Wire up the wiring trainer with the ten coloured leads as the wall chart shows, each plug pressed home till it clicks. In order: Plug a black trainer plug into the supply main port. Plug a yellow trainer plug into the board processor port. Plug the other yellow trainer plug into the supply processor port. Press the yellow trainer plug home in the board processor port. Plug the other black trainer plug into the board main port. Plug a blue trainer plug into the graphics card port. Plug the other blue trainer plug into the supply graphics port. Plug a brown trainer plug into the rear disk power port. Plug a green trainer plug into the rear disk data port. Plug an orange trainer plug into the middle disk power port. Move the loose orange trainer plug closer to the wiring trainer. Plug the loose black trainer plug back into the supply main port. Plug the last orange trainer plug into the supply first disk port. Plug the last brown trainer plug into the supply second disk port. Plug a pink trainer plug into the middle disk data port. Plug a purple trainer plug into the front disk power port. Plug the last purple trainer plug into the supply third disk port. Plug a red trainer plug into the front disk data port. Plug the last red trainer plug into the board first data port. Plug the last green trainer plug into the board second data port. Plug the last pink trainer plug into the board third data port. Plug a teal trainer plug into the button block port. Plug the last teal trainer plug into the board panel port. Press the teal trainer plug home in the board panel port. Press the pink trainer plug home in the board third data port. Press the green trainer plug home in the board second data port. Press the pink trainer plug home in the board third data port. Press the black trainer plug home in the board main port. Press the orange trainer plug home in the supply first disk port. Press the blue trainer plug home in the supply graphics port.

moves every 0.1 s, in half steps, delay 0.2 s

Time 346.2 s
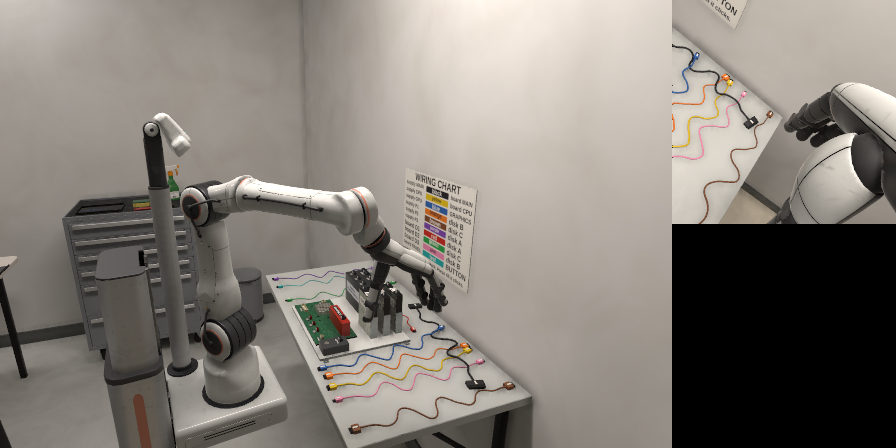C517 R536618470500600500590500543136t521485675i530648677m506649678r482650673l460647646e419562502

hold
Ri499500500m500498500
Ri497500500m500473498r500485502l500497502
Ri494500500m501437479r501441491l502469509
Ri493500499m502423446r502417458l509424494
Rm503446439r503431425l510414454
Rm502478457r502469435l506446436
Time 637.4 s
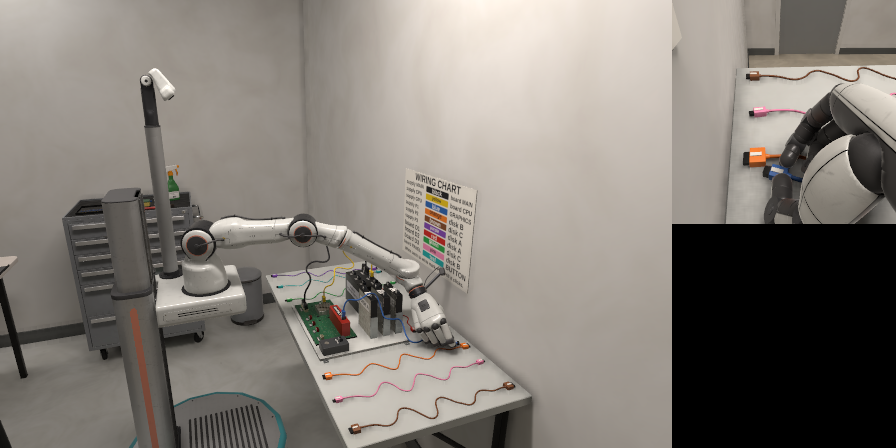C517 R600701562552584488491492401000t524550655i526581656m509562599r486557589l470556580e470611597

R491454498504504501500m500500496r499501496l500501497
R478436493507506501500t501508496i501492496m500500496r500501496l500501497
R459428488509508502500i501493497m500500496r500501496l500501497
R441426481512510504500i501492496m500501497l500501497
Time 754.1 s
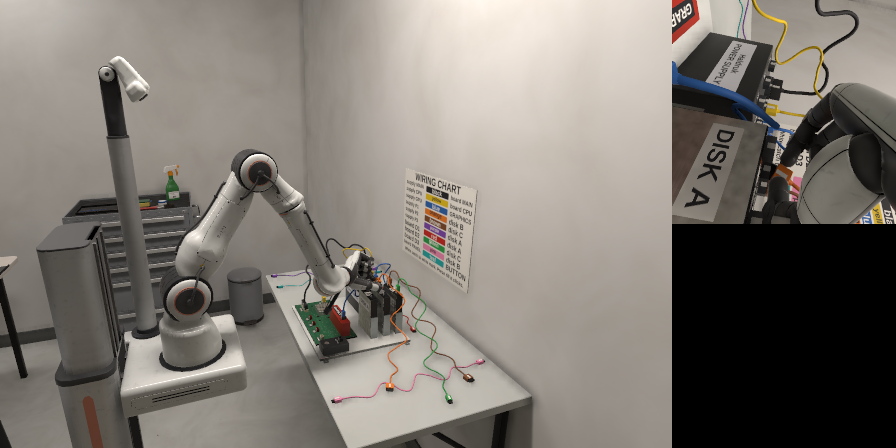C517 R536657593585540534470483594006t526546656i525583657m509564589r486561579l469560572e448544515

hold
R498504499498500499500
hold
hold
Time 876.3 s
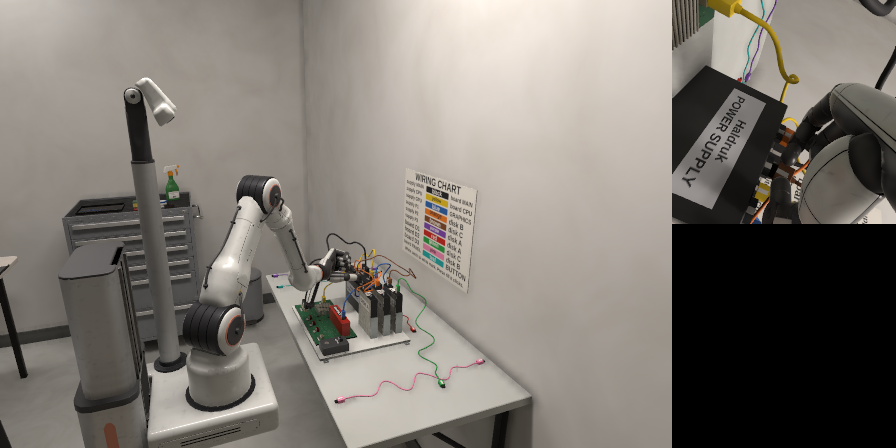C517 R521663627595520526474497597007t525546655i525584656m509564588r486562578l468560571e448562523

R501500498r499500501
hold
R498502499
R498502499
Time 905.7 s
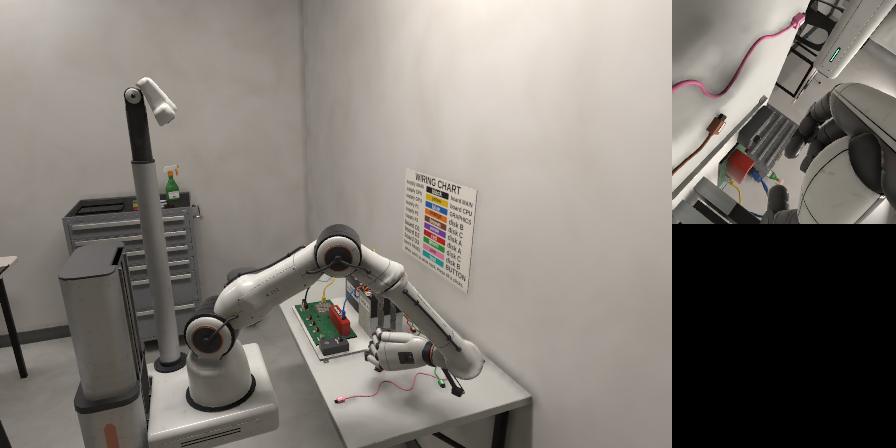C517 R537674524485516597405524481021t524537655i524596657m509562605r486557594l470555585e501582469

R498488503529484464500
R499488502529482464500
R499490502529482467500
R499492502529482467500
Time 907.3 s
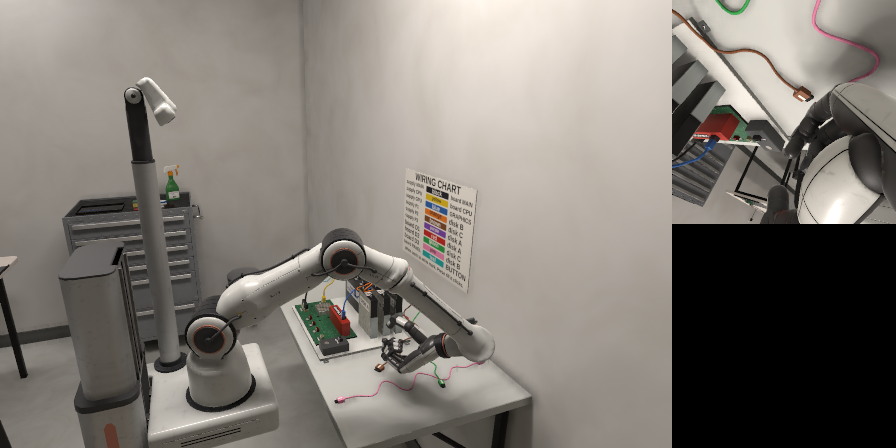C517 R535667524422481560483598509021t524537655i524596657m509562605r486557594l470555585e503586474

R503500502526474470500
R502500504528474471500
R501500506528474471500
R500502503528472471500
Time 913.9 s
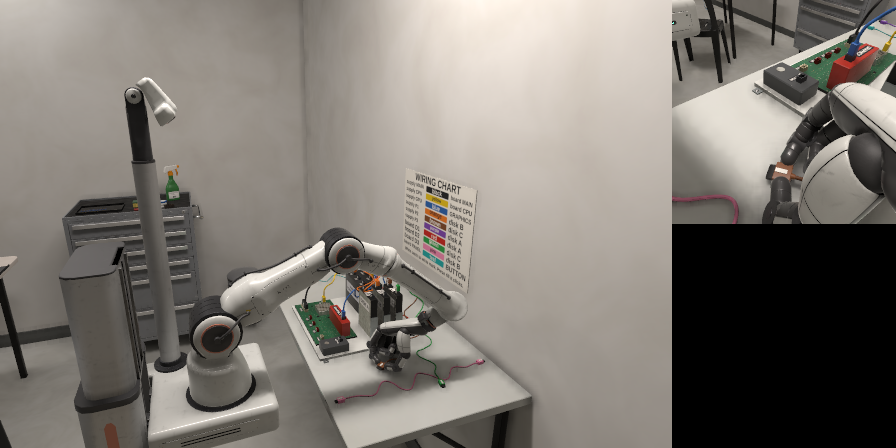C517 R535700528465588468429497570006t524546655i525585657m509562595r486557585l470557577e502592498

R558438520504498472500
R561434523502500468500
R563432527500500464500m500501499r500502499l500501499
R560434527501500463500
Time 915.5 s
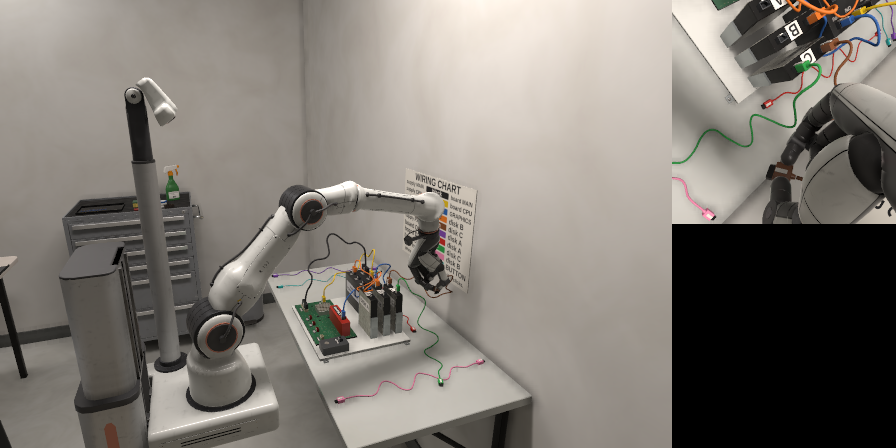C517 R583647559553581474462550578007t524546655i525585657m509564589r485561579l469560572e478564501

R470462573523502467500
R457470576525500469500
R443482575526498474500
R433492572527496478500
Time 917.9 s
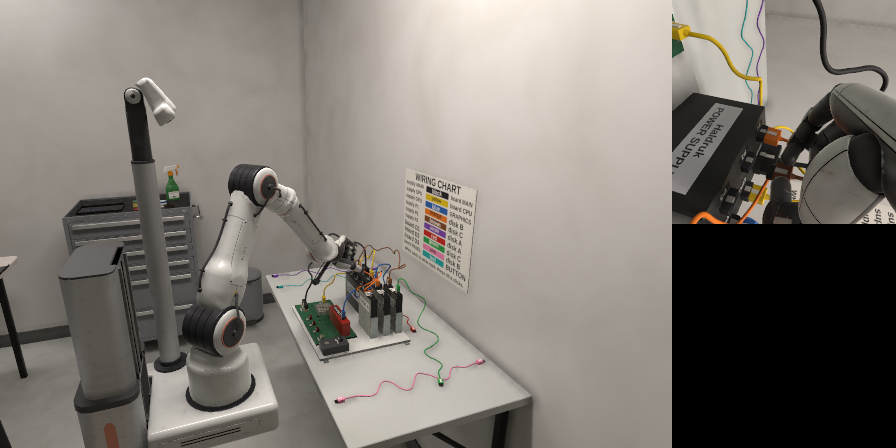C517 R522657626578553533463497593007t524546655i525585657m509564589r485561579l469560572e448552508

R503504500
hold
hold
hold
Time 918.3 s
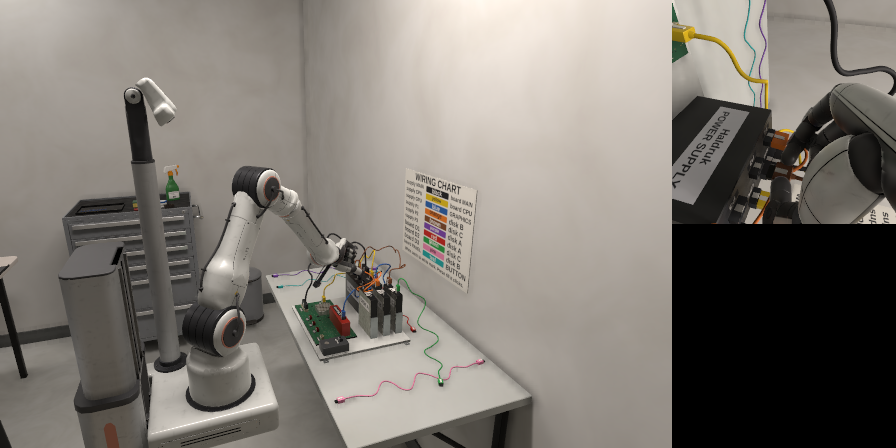C517 R522661627577554533463496593007t524546655i525585657m509564589r485561579l469560572e449554510

hold
hold
R501498496
hold
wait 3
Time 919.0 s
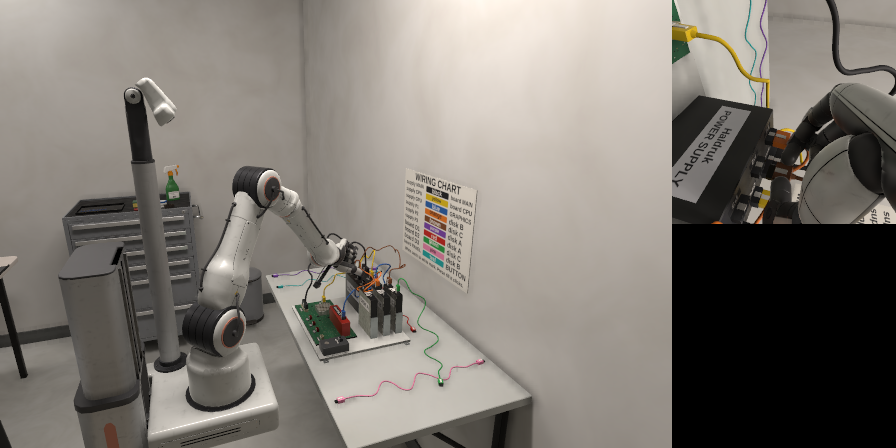C517 R522661627577554534463496593007t524546655i525585657m509564589r485561579l469560572e449554510

R497498498502500497500
R497500498504498495500
R497504498505498494500
R498504499505498494500
R497504498504500495500
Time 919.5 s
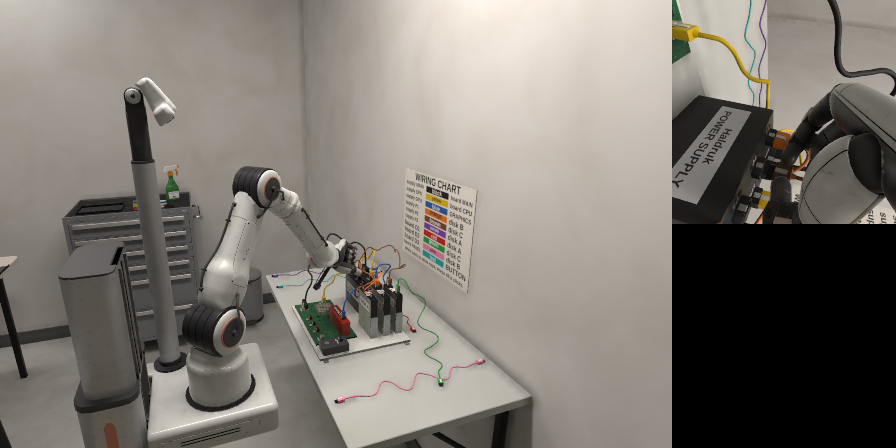C517 R522661627578552535462496592007t524546655i525585657m509564589r485561579l469560572e450554510

R497502498t503518491i503484492
R498502499
R500502497
R500502497
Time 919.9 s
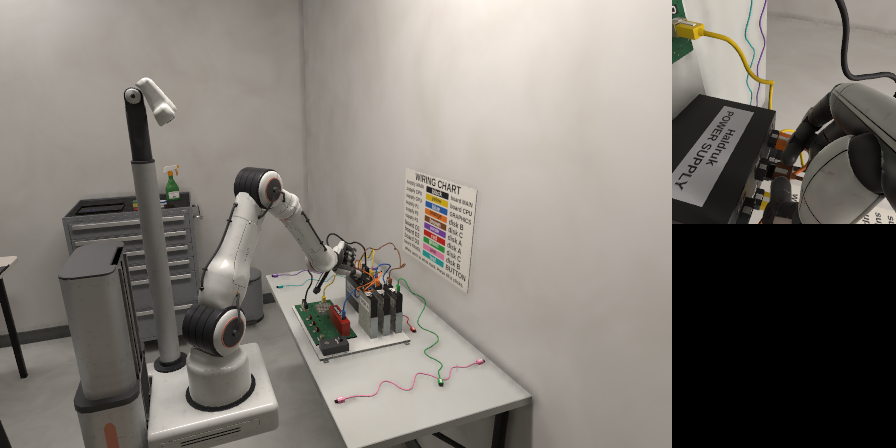C517 R521663627580549536462494592007t525546655i525585657m509564589r485561579l469560572e450555511

R500504497
hold
hold
hold
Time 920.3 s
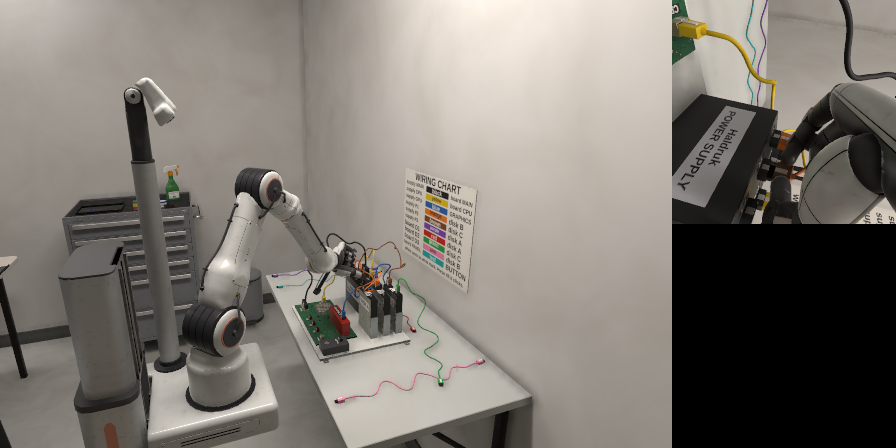C517 R522663627580548536461494592006t525547654i525585657m509564589r485561579l469560572e450555512

R500502497500498503500
R501506498502498504500
R502510497
R501514496503500502500
R501516496
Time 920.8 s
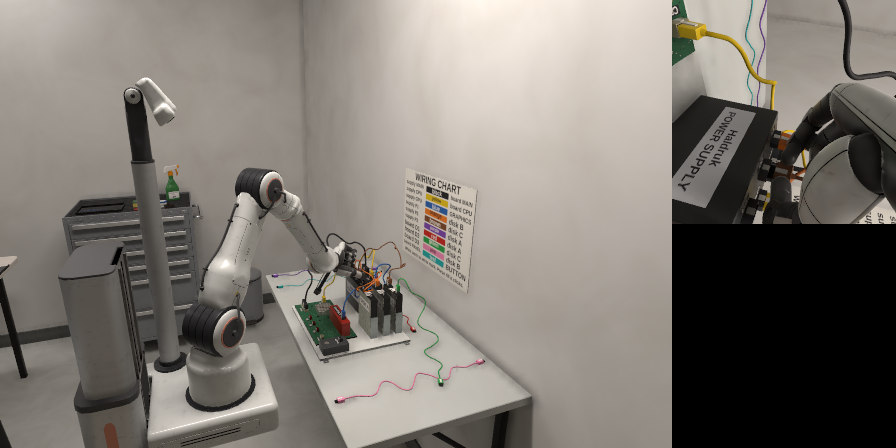C517 R522663628579549537461493592006t524547654i525585657m509564589r485561579l469560572e451555512

R501518496502500504500
R501520496500500503500
hold
hold
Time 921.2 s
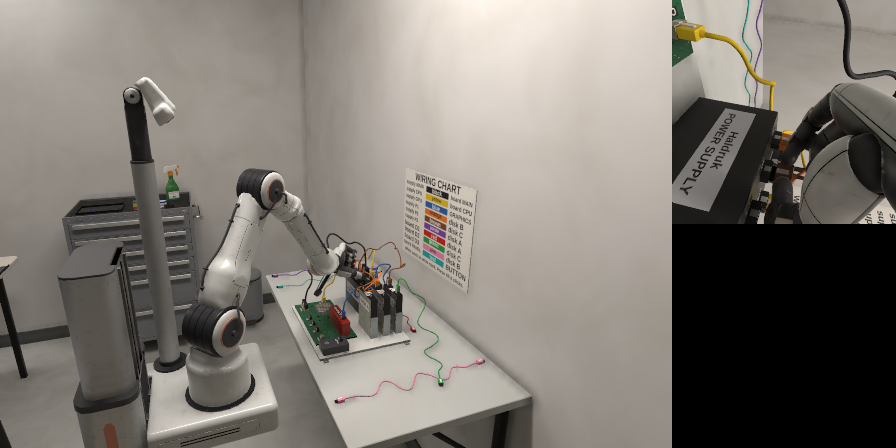C517 R522664628578550539461491591006t522547654i525585657m509564589r485561579l469560572e452556513

hold
R501512496497500500500
R501508496496500499500
R501506496
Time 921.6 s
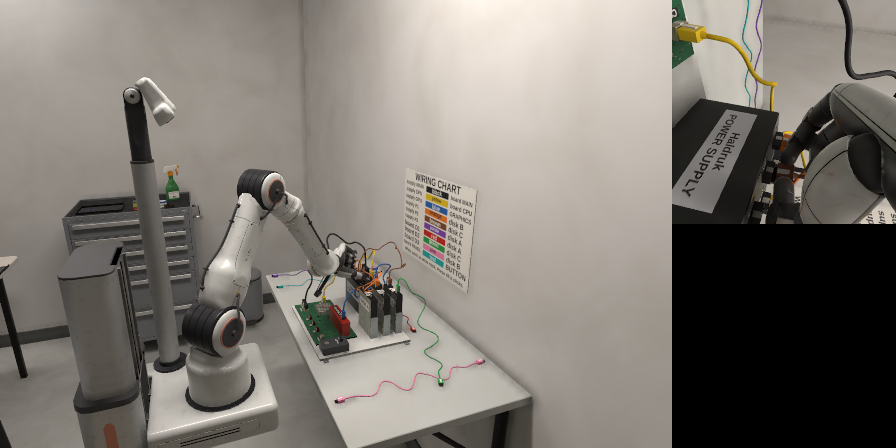C517 R522665628578549539460490591006t522547653i525585657m509564589r485561579l469560572e452556513

hold
hold
R502506494510500503500t506517492i503483491
R502508494519500508500
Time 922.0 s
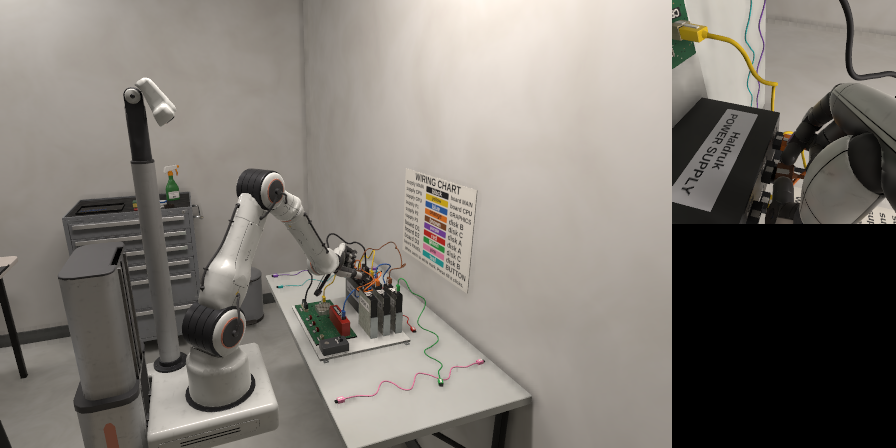C517 R522664628578550538460492591006t522547654i525585657m509564589r485561579l469560572e451556513

R502510494517500508500
R501512496509500505500
R501514496
R500518497
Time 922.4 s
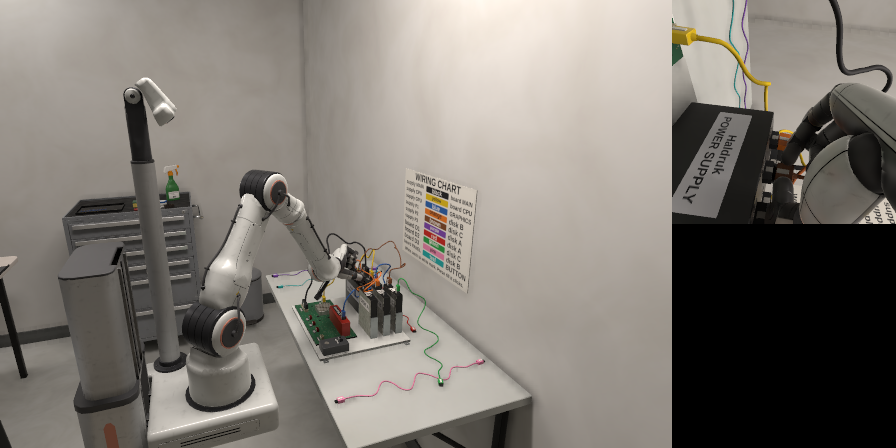C517 R522664627576549543461482590006t522547654i525585657m509564589r485561579l469560572e453557513

R500520497
Rt507517493
R501514496
hold
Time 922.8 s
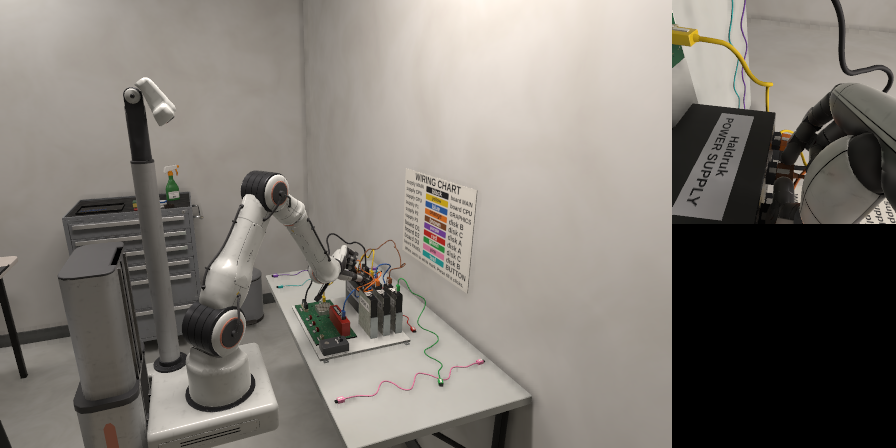C517 R522665628576548544461480590006t522547653i525585657m509564589r485561579l469560572e454557514

R501508496497500500500
R500504497
hold
R500504497500500500500
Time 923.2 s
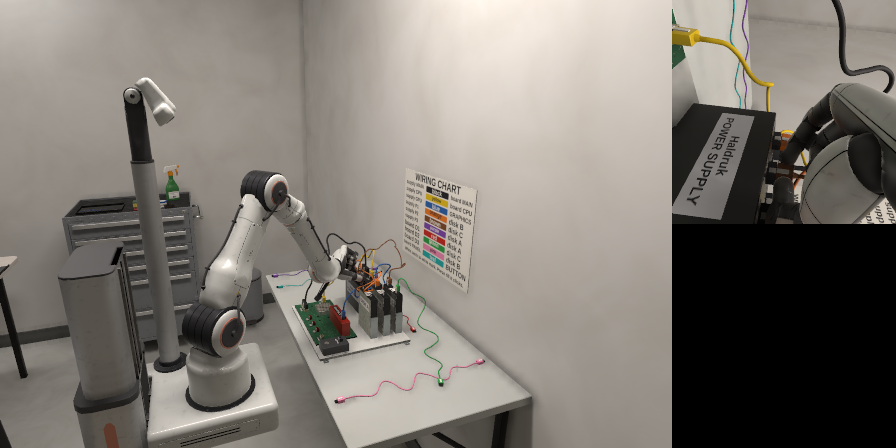C517 R522665627576549543461481590006t522547654i525585657m509564589r485561579l469560572e454557514

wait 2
R500500497t504509497i501491496
R500498497t499500500i500499500
R500498497t500499500i500501500
R500498497t500498500i500502500
R498496496t500498500i500502500
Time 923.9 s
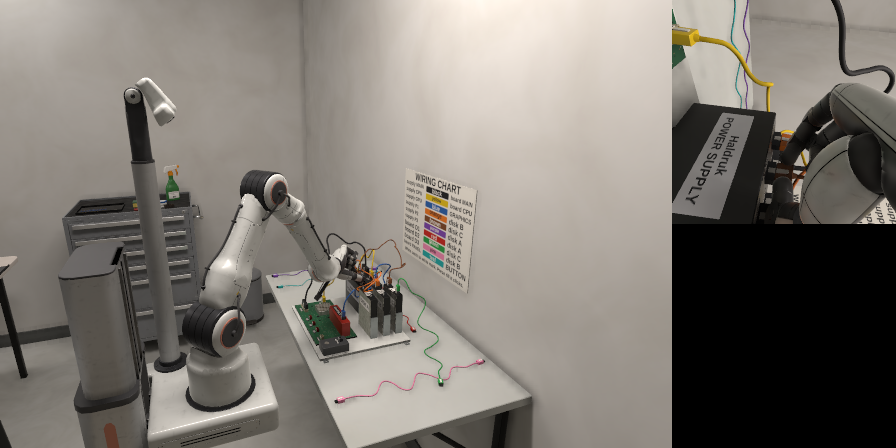C517 R522665628576549543461482590007t522547654i525585657m509564589r485561579l469560572e453557513

R494492495t500497500i500503500
R486486492t500496500i499504500
R480482487t500498500i499504499m500499503r500499502l500499502
R478476480t502499500m500499508r500498506l500499504
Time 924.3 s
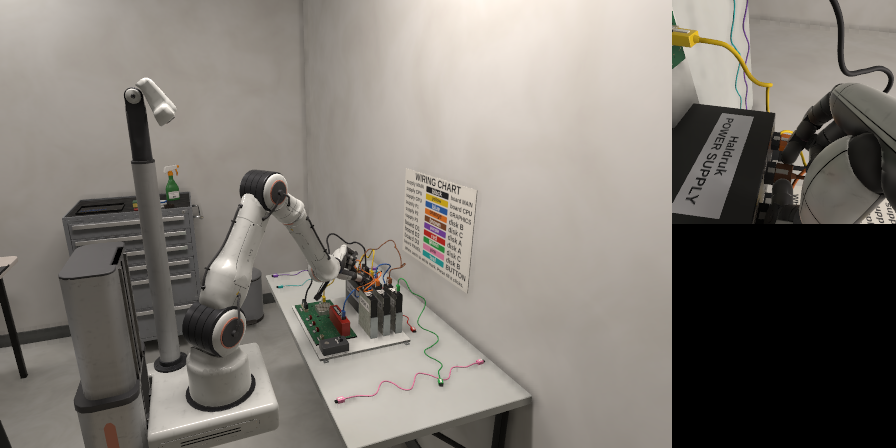C517 R521665627576549543461482590011t522544654i525588658m509564589r485561579l469560572e453557513

R479478475m500499508r501495507l501498506
R487484482t502500501m500500509r500498508l502497508
Ri500499500m500499508l501498505
Rr500501505
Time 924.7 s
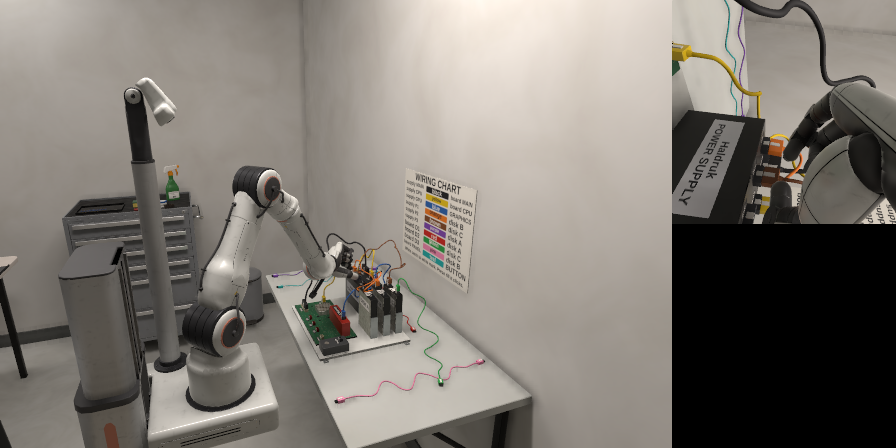C517 R517661623576549543461481590014t523542654i524592657m509563596r486558585l468558576e449553508

Rm500500503r500500503l500500502
R498496496m500500502r500500503l500500502
R497486490502502504500r500500502l501500502
R497472482504504511500l501500502
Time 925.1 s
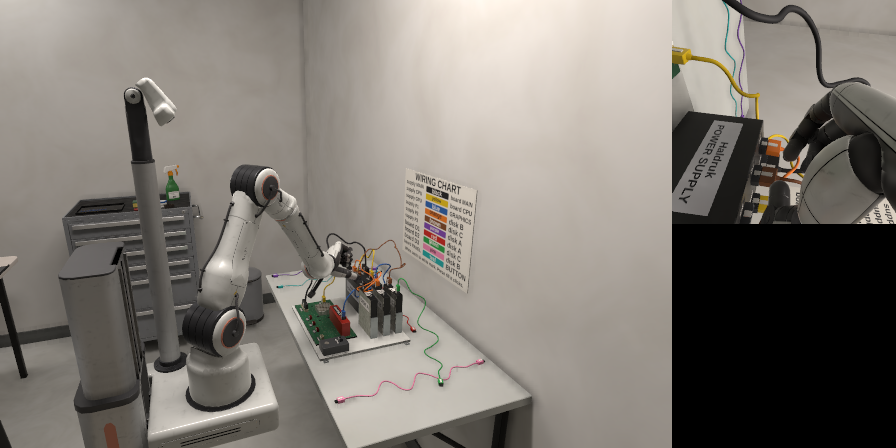C517 R516660623576549543461481590014t524542655i524592657m509562604r486558591l469556582e449552508

R496454466505506519500l501499501
R500442452506510525500l500499501
R504436437508514529500
R510436426507520533500
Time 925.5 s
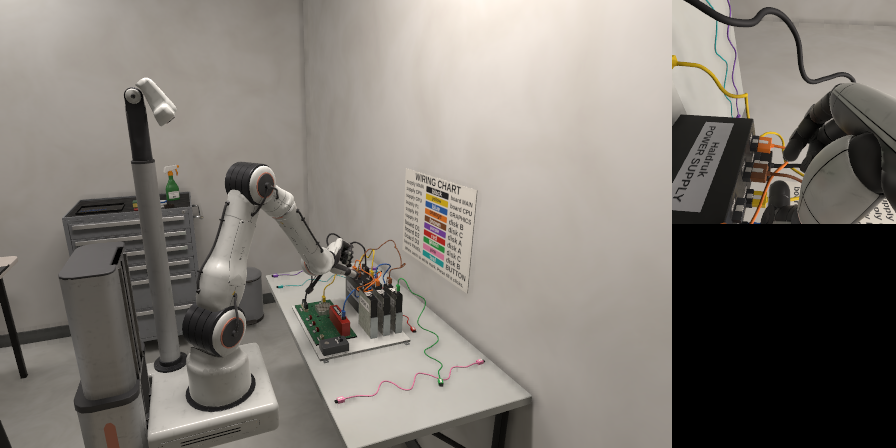C517 R516655619573554542465476591014t524542655i524592657m509561605r486558593l470556584e446549502

R516444418504524534500
R521452412504526531500
R527464409504530531500l501500500
R532476408504534531500
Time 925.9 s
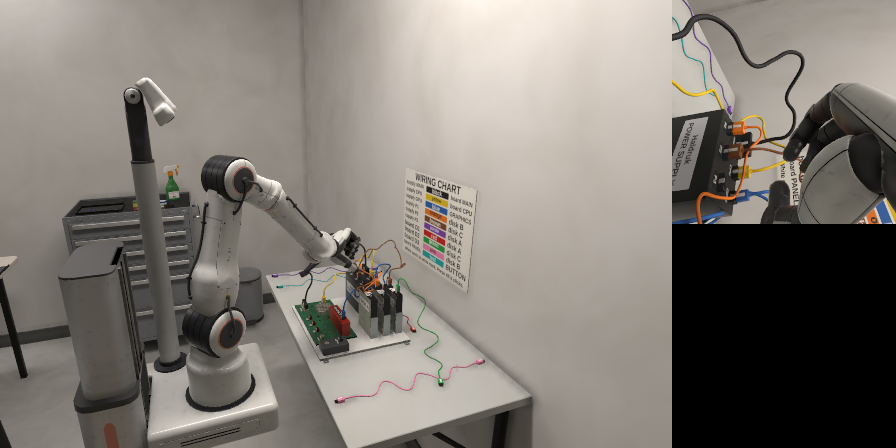C517 R517643604564568536484466593014t524542655i524592657m509561605r486558593l469555584e437543485

R537486409502536530500
R538496410499536527500
R541502410500538526500
R542510411499540524500
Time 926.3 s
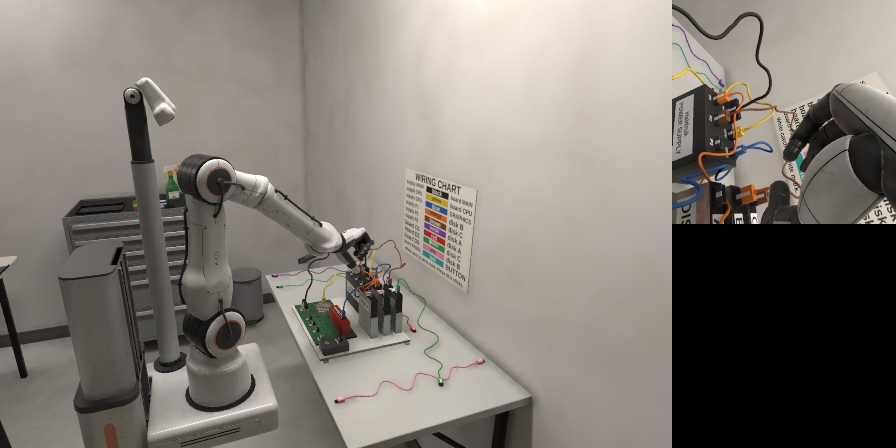C517 R523639584554581525513462592014t524542655i524592657m509561605r486558593l470555584e429542473

R544518412499542524500
R546522416498540522500
R546528416498540522500
R548532418497540520500
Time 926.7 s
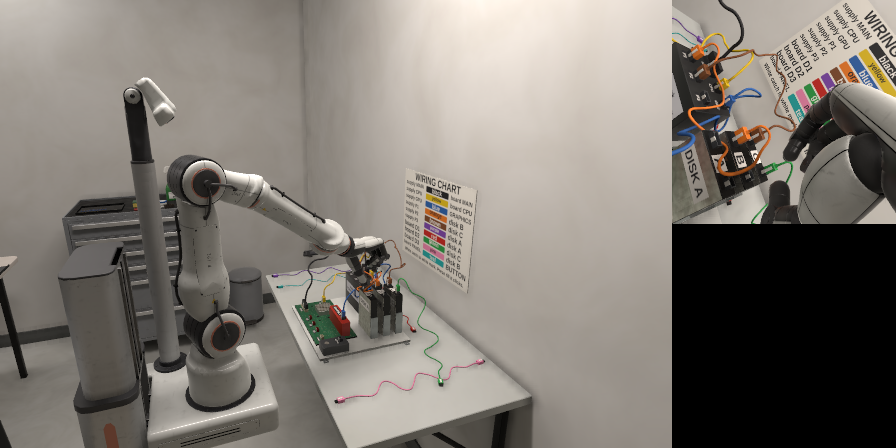C517 R531642566542590512545467583014t524542655i524592657m509561605r486558593l470555584e425541470

R550536417497542520500
R553542417496544518500
R553548417496544515500
R556552417496544515500
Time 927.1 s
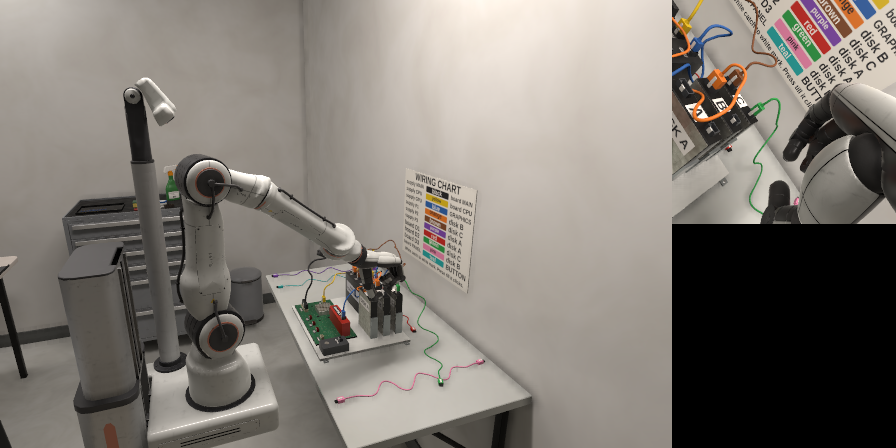C517 R540651548528596501572478566014t524542655i524592657m509561605r486558593l470555584e429542473

R555556424494542513500
R552560429493542512500
R550564430494542511500
R551568433494540508500
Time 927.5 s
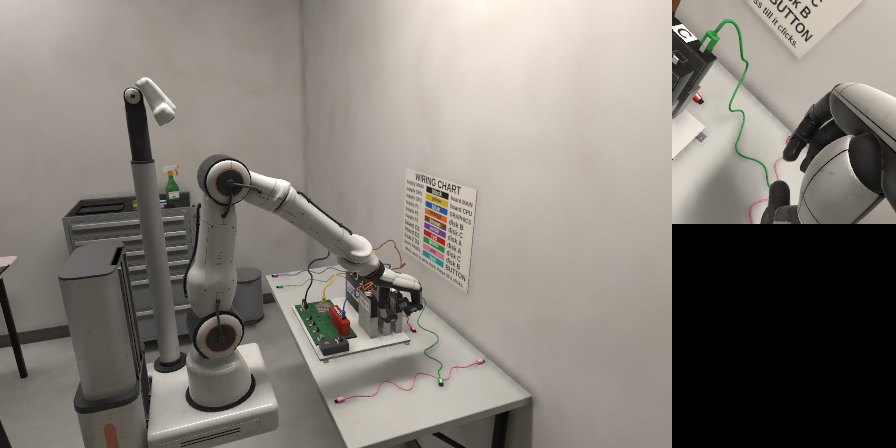C517 R550661533516598494589488544014t524542655i524592657m509561605r486558593l470555584e440543478

R550570437492538507500
R546568445493534505500
R535556456494528501500
R525544469496522499500
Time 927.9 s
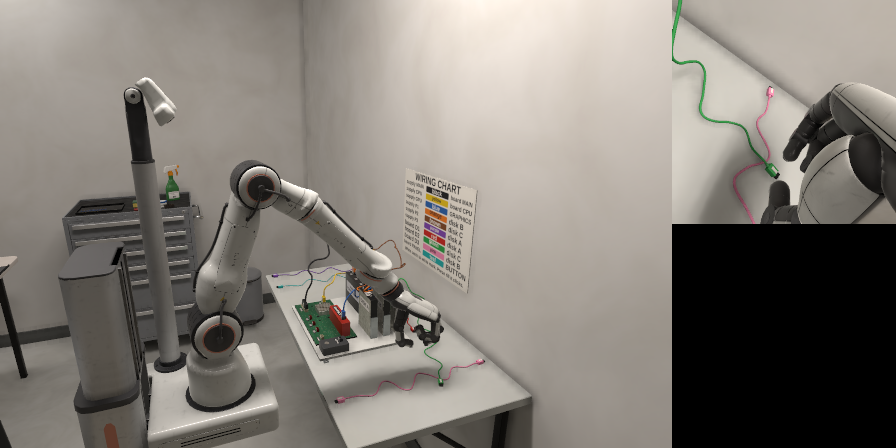C517 R561678517503599486599499512014t524542655i524592657m509561605r486558593l470555584e456547484

R515530481496514499500
R510520487497508498500
R505512494497506498500
R502508497
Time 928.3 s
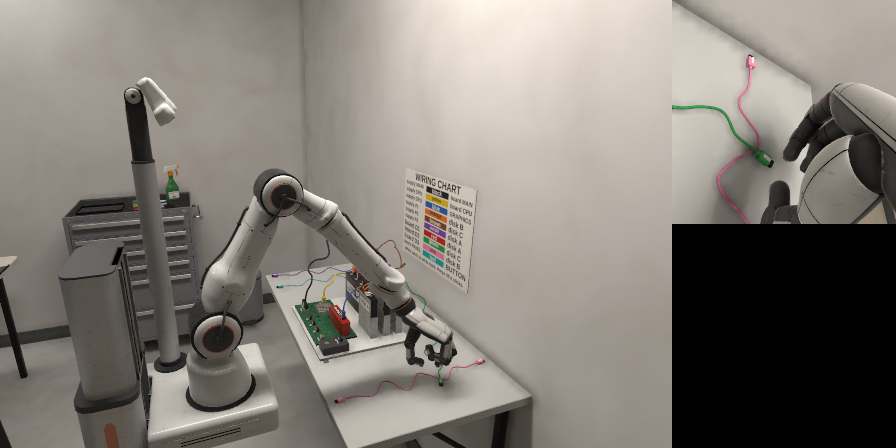C517 R567688510498599484600501496014t524542655i524592657m509561605r486558593l470555584e466553488

R501504498
hold
hold
hold
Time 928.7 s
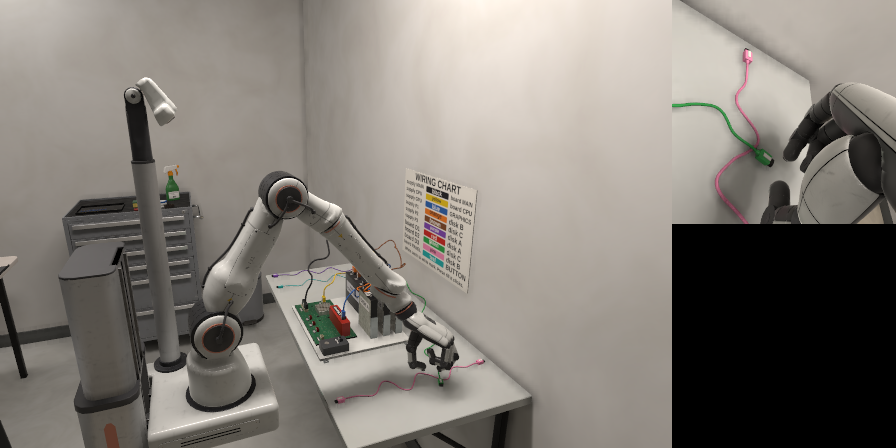C517 R568691509498598483600500492014t524542655i524592657m509561605r486558593l470555584e468554489

hold
hold
R497498500
hold
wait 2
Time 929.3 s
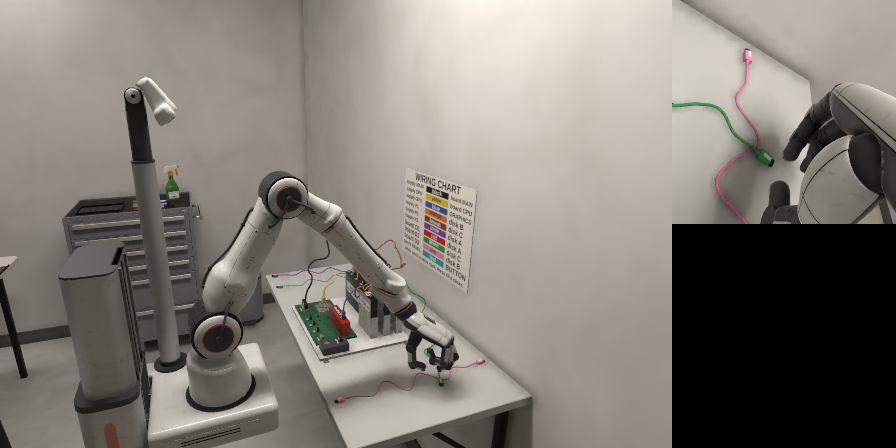C517 R568691509499598483600500492014t524542655i524592657m509561605r486558593l470555584e468554489

R514504501
R528512504
R533524503
R530532504
R520534503
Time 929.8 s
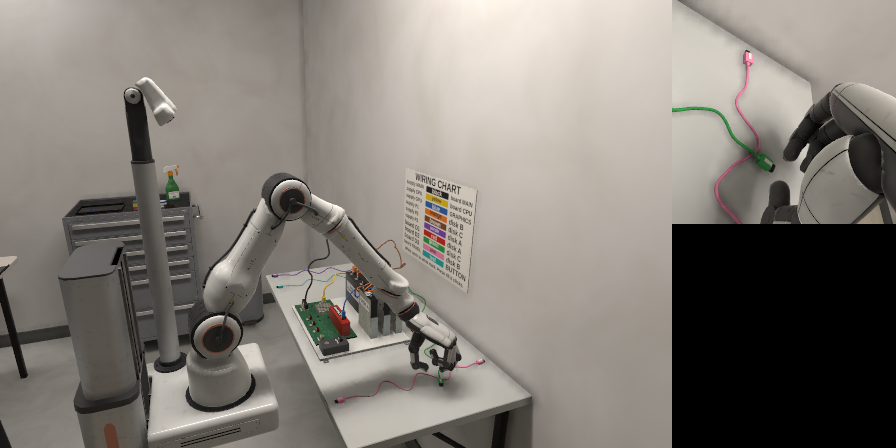C517 R570692510499598483600500492014t524542655i524592657m509561605r486558593l470555584e471556490

R509530502
R501520498
R500514497501502498500
R500508500
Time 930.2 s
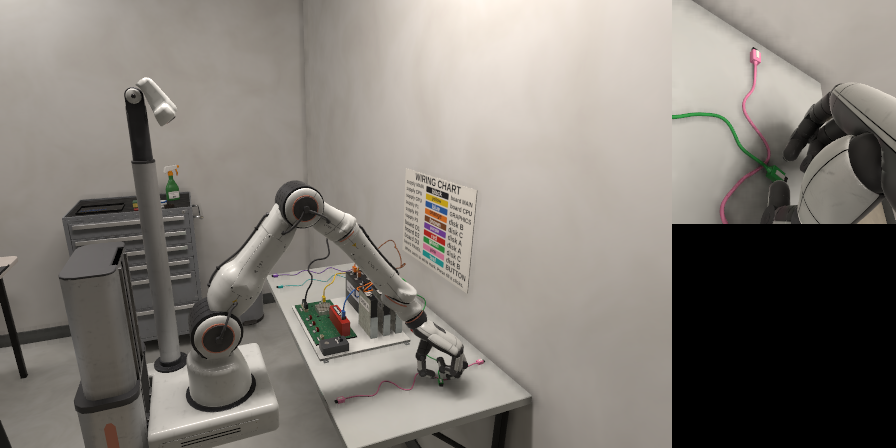C517 R576699511498598482600501492014t524542655i524592657m509561605r486558593l470555584e478561492

R500506500
hold
hold
hold
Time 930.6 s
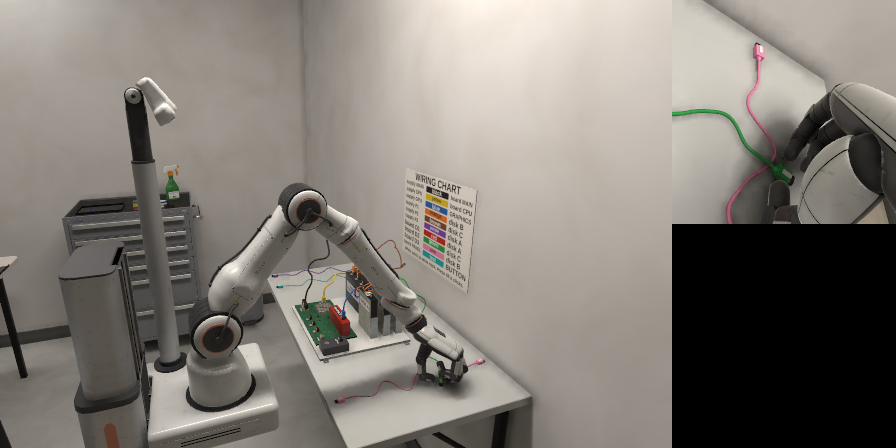C517 R576702511498599483600500491014t524542655i524592657m509561605r486558593l470555584e479562493

Rt500505500i501495500
R498500499
Ri501495500
Rt500502500i500495500
Rt500502500i500495500
